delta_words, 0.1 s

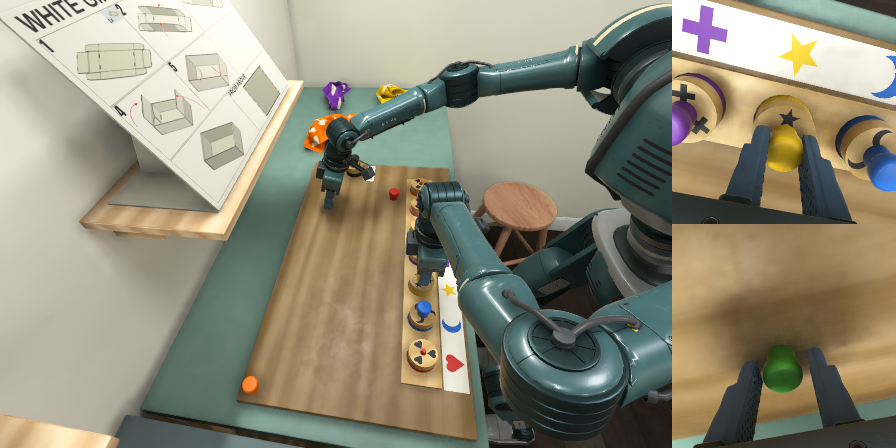R -58 618 675, -22 98 2, -16 -1 -99, 36. L 146 586 399, -1 100 0, -15 0 -99, 23. Base. Camera 658, -5 73 69, 100 6 0

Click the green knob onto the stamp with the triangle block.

R down 2 tipaway 0 close 36 L down 14 tipaway 0 close 22 B500500500
